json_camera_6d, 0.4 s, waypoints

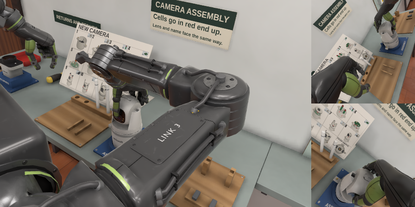R -92 10 777, -9 82 56, 52 -44 73, 83, tips 15 2 125, 21 100 126, 4 99 125, -12 96 122, -28 96 107. L -362 -125 815, -8 83 56, -92 15 -35, 15, tips 15 -26 124, 15 -68 126, 6 -43 74, -10 -40 66, -21 -39 60. Base. Camera 608, 7 -83 -55
{"right": {"position": [-0.092, 0.010, 0.777], "rotation": [-0.849, -0.362, 0.384, 0.519, -0.444, 0.730], "gripper": 0.083, "thumb": [0.015, 0.002, 0.125], "index": [0.021, 0.100, 0.126], "middle": [0.004, 0.099, 0.125], "ring": [-0.012, 0.096, 0.122], "little": [-0.028, 0.096, 0.107]}, "left": {"position": [-0.362, -0.125, 0.815], "rotation": [0.373, 0.540, -0.754, -0.925, 0.149, -0.350], "gripper": 0.015, "thumb": [0.015, -0.026, 0.124], "index": [0.015, -0.068, 0.126], "middle": [0.006, -0.043, 0.074], "ring": [-0.010, -0.040, 0.066], "little": [-0.021, -0.039, 0.060]}, "base": [0.000, 0.000, 0.000]}

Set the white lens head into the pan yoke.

{"right": {"position": [-0.093, 0.010, 0.777], "rotation": [-0.849, -0.363, 0.384, 0.520, -0.443, 0.731], "gripper": 0.096, "thumb": [0.015, -0.010, 0.124], "index": [0.021, 0.108, 0.124], "middle": [0.005, 0.103, 0.125], "ring": [-0.012, 0.104, 0.122], "little": [-0.028, 0.103, 0.104]}, "left": {"position": [-0.362, -0.125, 0.815], "rotation": [0.373, 0.541, -0.754, -0.925, 0.149, -0.350], "gripper": 0.015, "thumb": [0.015, -0.026, 0.124], "index": [0.015, -0.068, 0.125], "middle": [0.006, -0.044, 0.075], "ring": [-0.010, -0.040, 0.066], "little": [-0.021, -0.039, 0.060]}, "base": [0.000, 0.000, 0.000]}
